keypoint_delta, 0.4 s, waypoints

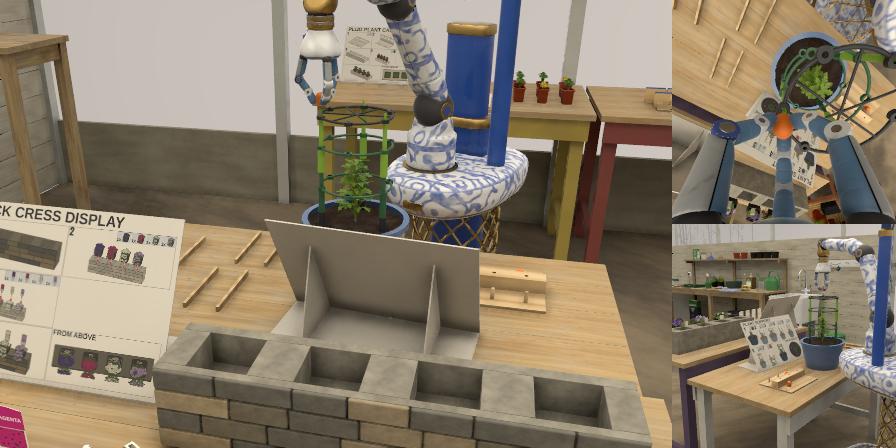R -33 319 1486, 0 100 0, 99 0 -17, 15, tips 0 -17 146, 14 8 146, -12 7 145. Base. Camera 769, 0 39 92, 100 0 0

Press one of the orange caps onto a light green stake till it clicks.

R500506504513500499484500504t500513494i486488491m511491493
